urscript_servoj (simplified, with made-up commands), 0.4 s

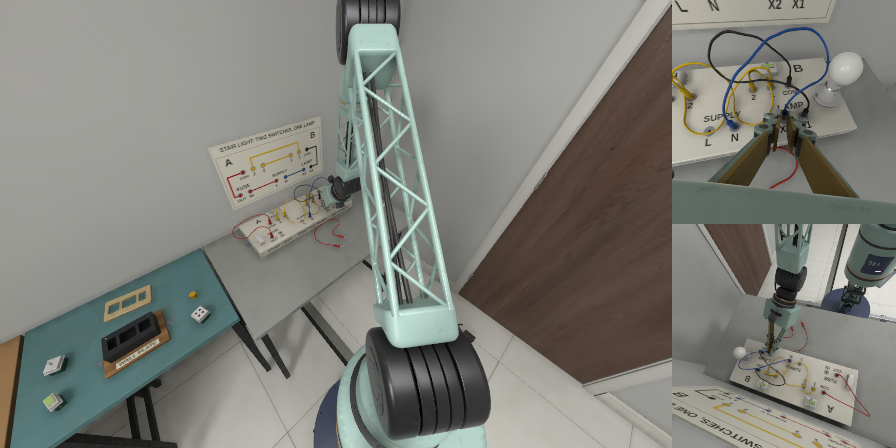R joints 33 51 120 -23 -32 8, 782 -411 885, 62 -16 -76, -29 -96 -3, 11. Torso joints 197. Base. Camera 43 157 1631, 55 -47 -69, -65 -76 0
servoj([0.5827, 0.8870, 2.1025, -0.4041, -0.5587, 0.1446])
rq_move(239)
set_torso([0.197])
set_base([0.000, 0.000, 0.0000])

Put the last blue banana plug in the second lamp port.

servoj([0.5825, 0.9065, 2.0955, -0.3974, -0.5661, 0.1377])
rq_move(255)
set_base([0.000, 0.000, -0.0001])
